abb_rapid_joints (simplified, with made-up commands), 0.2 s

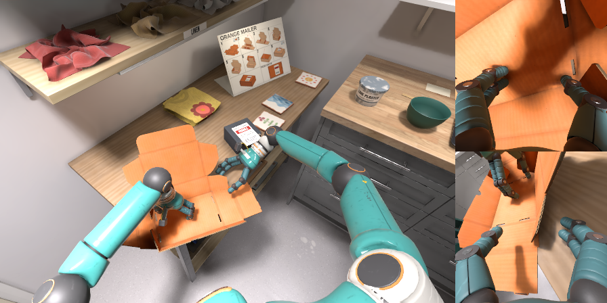R joints 55 56 -45 58 132 -78 13, 528 -242 849, -2 86 -51, 94 -16 -30, 94, tips 0 -56 146, 12 55 147, -12 55 147. L joints 77 18 -57 72 61 -87 -66, 517 -38 819, 8 -10 -99, 62 79 -3, 86, tips 0 58 145, 12 -44 146, -12 -46 147. Torso joints 466. Base. Camera 105 20 1582, 55 -35 -76, -52 -86 2
T_ROB_R: MoveAbsJ [54.7,55.8,-44.8,58.2,132.1,-77.5,13.0], v10, fine, tool0;
T_ROB_R: g_MoveTo 94.2;
T_ROB_R: Set_thumb [0.0,-56.5,145.6];
T_ROB_R: Set_index [11.5,55.0,146.7];
T_ROB_R: Set_middle [-11.5,54.6,147.1];
T_ROB_L: MoveAbsJ [76.6,18.0,-57.0,71.9,60.6,-87.4,-65.5], v10, fine, tool0;
T_ROB_L: g_MoveTo 86.2;
T_ROB_L: Set_thumb [0.0,58.2,145.1];
T_ROB_L: Set_index [11.5,-44.2,146.1];
T_ROB_L: Set_middle [-11.5,-45.9,146.7];
Set_torso [466.0];
Set_base [0.0,0.0,0.0];

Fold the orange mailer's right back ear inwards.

T_ROB_R: MoveAbsJ [55.0,55.9,-44.7,58.1,132.0,-77.5,13.0], v20, fine, tool0;
T_ROB_R: g_MoveTo 94.7;
T_ROB_R: Set_thumb [0.0,-56.8,145.1];
T_ROB_R: Set_index [11.5,54.5,146.7];
T_ROB_R: Set_middle [-11.5,55.0,147.1];
T_ROB_L: MoveAbsJ [76.0,17.8,-57.8,71.3,59.6,-86.5,-65.2], v50, fine, tool0;
T_ROB_L: g_MoveTo 49.0;
T_ROB_L: Set_thumb [0.0,30.2,144.1];
T_ROB_L: Set_index [11.5,-30.3,145.5];
T_ROB_L: Set_middle [-11.5,-30.1,145.2];
Set_torso [465.0];
Set_base [0.0,-0.1,0.0];
